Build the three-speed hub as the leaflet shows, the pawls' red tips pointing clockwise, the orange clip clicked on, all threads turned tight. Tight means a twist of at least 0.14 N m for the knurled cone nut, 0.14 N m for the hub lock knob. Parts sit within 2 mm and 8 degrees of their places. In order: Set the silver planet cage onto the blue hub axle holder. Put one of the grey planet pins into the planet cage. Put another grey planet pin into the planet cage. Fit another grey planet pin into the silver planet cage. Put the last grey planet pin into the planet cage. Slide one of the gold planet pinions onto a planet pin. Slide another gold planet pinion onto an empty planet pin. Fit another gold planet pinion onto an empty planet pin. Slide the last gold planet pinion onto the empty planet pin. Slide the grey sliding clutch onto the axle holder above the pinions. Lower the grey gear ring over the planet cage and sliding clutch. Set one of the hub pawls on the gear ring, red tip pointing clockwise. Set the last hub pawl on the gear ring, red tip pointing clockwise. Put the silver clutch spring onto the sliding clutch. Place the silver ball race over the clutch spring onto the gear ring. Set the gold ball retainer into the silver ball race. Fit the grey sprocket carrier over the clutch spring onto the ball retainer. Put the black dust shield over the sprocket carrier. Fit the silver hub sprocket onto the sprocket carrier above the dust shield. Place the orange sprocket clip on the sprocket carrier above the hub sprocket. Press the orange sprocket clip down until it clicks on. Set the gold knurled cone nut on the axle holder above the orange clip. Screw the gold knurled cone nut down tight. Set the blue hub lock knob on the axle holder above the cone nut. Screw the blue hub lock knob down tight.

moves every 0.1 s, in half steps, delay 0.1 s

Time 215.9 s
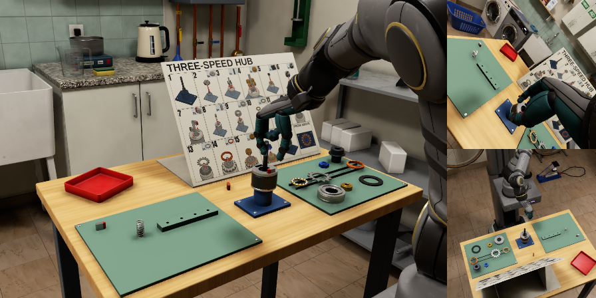C521 R519570425501600501427500569014t513521605i513558605m506537563e543508332

R396536495499452502500e541472572
R399536495500452500500e542476583
R399530495502452501500e517488578
R402526495502452504500e476506561
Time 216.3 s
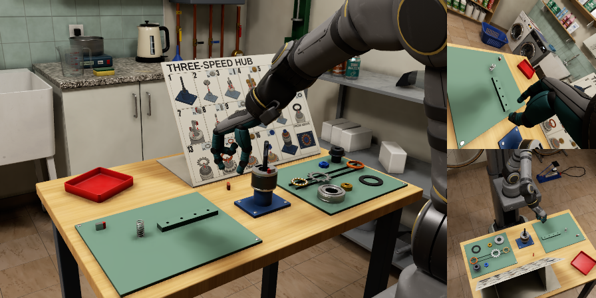C521 R499578423502600500409501541014t513521605i513558605m506537563e550504347

R402526495500452503500
R402530495500452503500
R402534495499452502500
R403534496499452502500
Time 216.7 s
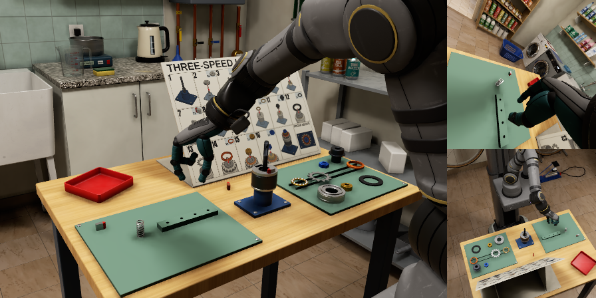C521 R483582422501600501401501517014t513521605i513558605m506537563e541507353

R403534493499452502500
R400536494499452502500
R397536494500452503500e433572545
R397538494502454501500
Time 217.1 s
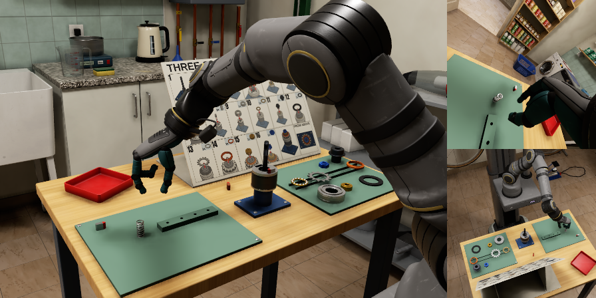C521 R466588421501600500401501488014t513521605i513558605m506537563e528516360

R396542492502454501500
R404542492499458502500
R426542494499466502500
R451536495499476502500
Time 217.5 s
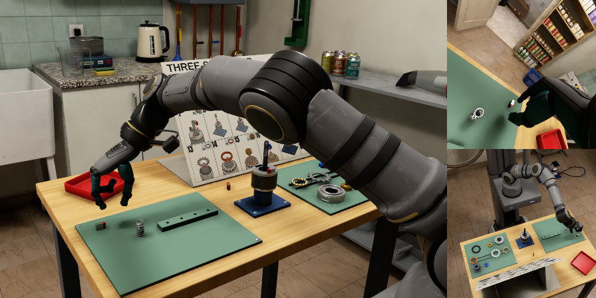C521 R448595419501600500408501461014t513521605i513558605m506537563e517531369

R476522498
R490508499
hold
hold
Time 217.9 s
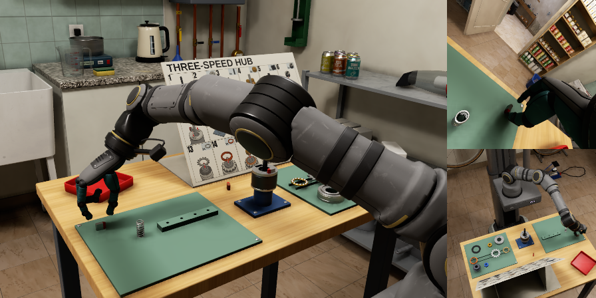C521 R443599419500600500411500454014t513521605i513558605m506537563e515539374

hold
R504508498
R507518495
R507524495
R504524498
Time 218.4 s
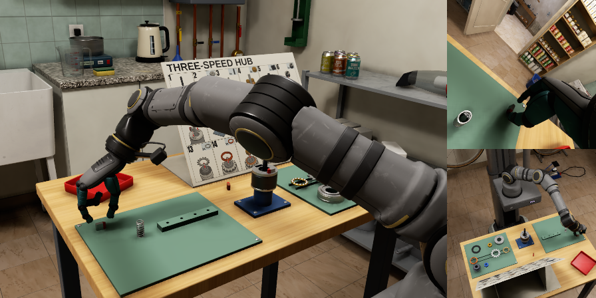C521 R444601418500600500411500454014t513521605i513558605m506537563e515539374

R503516500
hold
hold
hold
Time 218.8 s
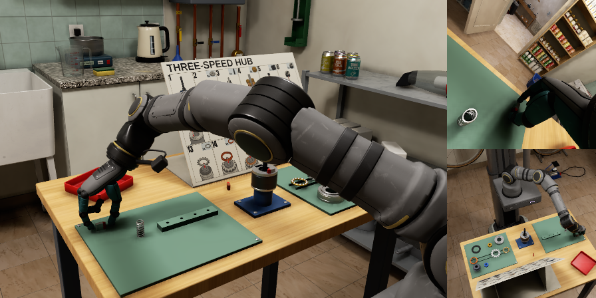C521 R444604418500600500411500454014t513521605i513558605m506537563e514540374

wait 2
Rt500506500i500495500
hold
Ri500495500
Rt500505500i500495500
Rt500503499i500497499
Rt501507498i501493498m500500498
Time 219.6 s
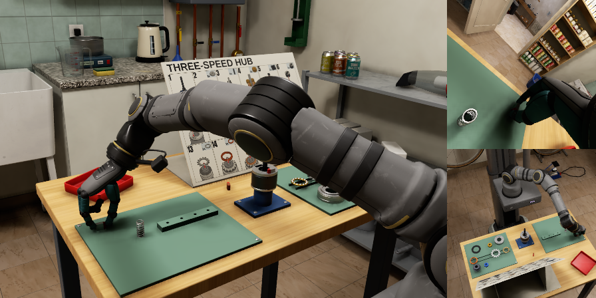C521 R444604418500600500411500454007t513526605i513553606m506537563e514540374

Rm500500497
Rt500508498i501492498
Rm500500497
hold
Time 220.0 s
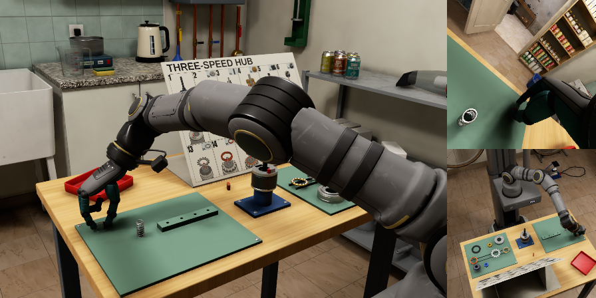C521 R444604418500600500411500454006t513526605i513553605m506537560e514540374

Rm500500497
hold
R506488502
R509472505t501508498m500500498
R526456512497498500500
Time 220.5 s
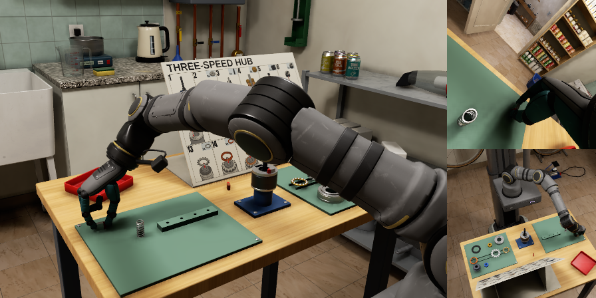C521 R444603418500600500411500454006t512526605i513552606m506537557e514539374

R549446523494496500500e518474507
R578448535492496501500e525468514
R599452545489496501500e530468520
R610460550489494501500e536470528
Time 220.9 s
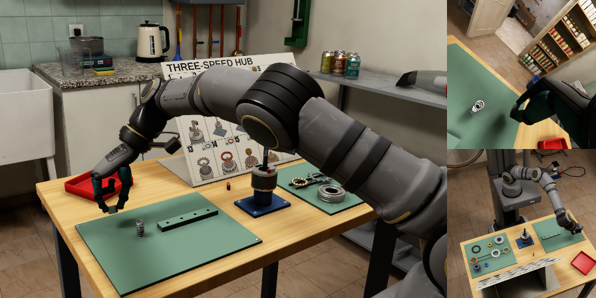C521 R451595421500600497412499453006t512526605i513552606m506537555e517535375

R618466553486494501500e535480536
R618470553486494501500
R619470555486494501500
R619472555487494500500
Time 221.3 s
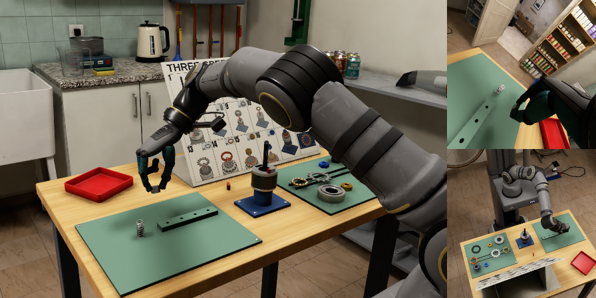C521 R471589430499599490413494451006t512526605i513552606m506537555e524530380

R619472555487494500500
R618472553487494500500
R618472553487494500500
R615476553487494500500e559518561
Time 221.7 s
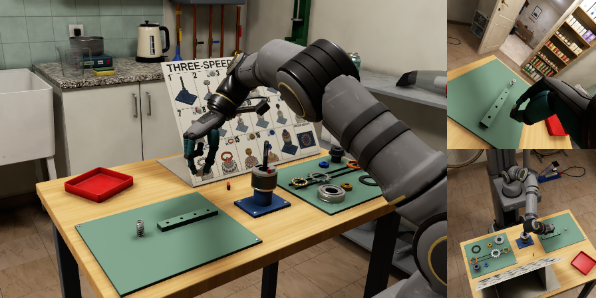C521 R491584439499598482415490448006t512526605i513552606m506537555e531530389

R613478552487496500500e570520563
R603486546490496499500e572520557
R585496539493498499500e563522546
R559508527496498499500e545520533
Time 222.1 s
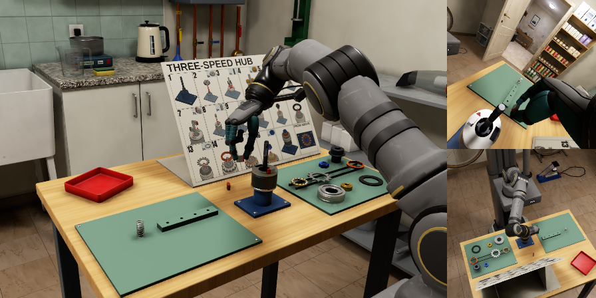C521 R511580448499597475417486447006t512526605i513552606m506537555e542533399

R532520515496498499500e527516521
R513522506e512512510
hold
R502504501
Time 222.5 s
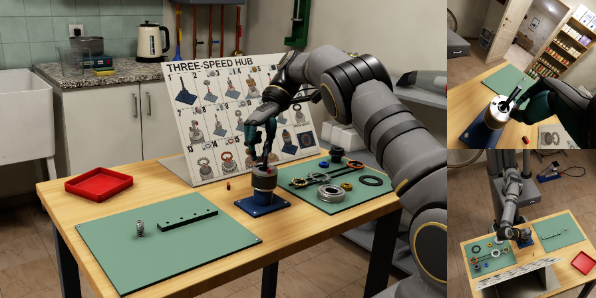C521 R519582452500596472417485446006t512526605i513552606m506537555e549536404

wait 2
R500500500
hold
R498500499
hold
R498500499
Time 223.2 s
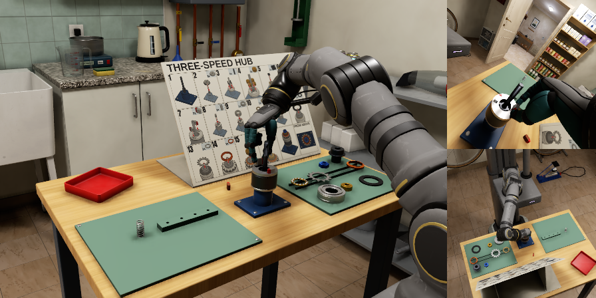C521 R519583452500596472417485446006t512526605i513552606m506537555e549537404

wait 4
R500500500
R500502500
R500504500
R502504501
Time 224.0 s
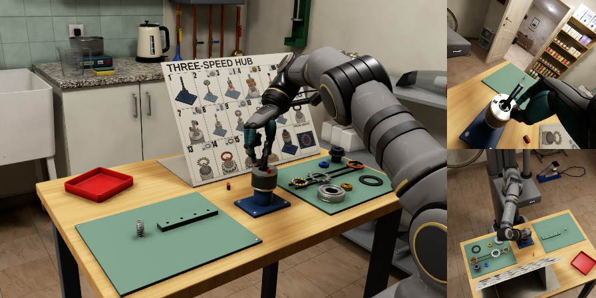C521 R519583451500596472417485446006t512526605i513552606m506537555e548536404

R502502504
R502500504506502500500
R500500500517502499500
R500500494527500499500
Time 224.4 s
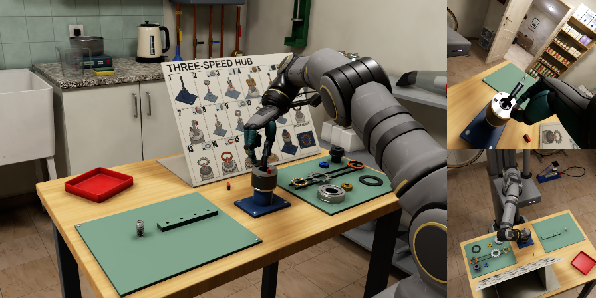C521 R519584452500597474417486446006t512526605i513552606m506537555e548535403

R501500490533500499500
R502500491531500500500
R502500491528500501500
R501500493521500500500
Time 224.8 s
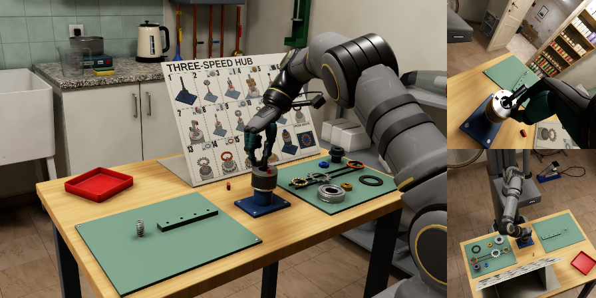C521 R519585451500599490417495445006t513526605i513552606m506537555e546527397

hold
hold
hold
hold
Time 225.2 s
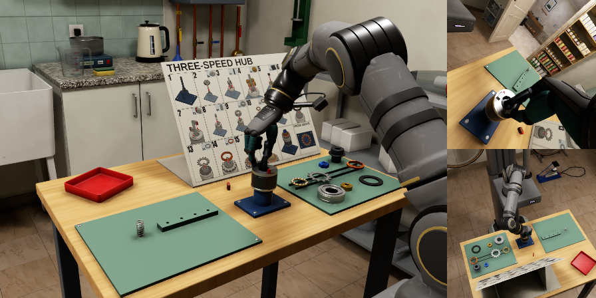C521 R519585451500600499417500445006t513526605i513552606m506537555e546522392

Rt501504499i501496499
Rt499500500i500499500
Rt500499500i500501500
Rt500498500i500502500
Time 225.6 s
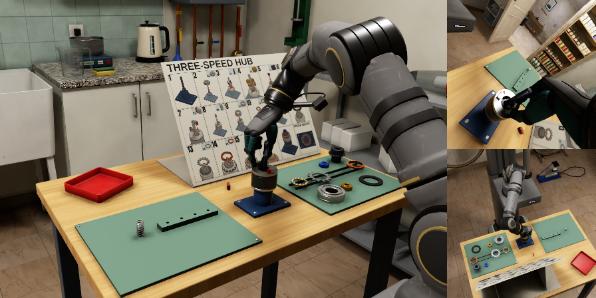C521 R519585451500600499417500445007t513526605i513553606m506537555e546522392

Ri500502500
Rt501497500i500503500
Rt500496500i499504500m500500502
Ri500503500
